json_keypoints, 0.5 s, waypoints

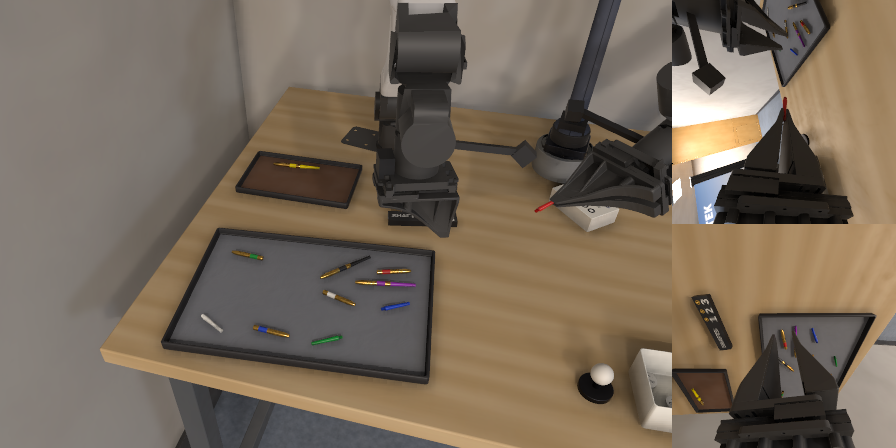R 361 -118 896, 8 4 -100, 86 50 9, 22. L 295 15 940, 74 -51 -44, -32 32 -89, 3. Camera 958 12 1398, -69 -33 -64, -43 90 0
{"right": {"points": [351.1, -123.0, 1015.2, 342.8, -128.8, 893.8, 378.8, -107.9, 897.5]}, "left": {"points": [206.1, 75.8, 993.0, 290.9, 18.4, 929.4, 298.3, 10.9, 950.2]}}

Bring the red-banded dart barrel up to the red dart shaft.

{"right": {"points": [369.4, -142.2, 969.3, 360.4, -172.1, 851.5, 397.1, -152.2, 851.1]}, "left": {"points": [206.0, 75.8, 993.2, 291.2, 17.6, 931.1, 297.5, 11.2, 949.0]}}
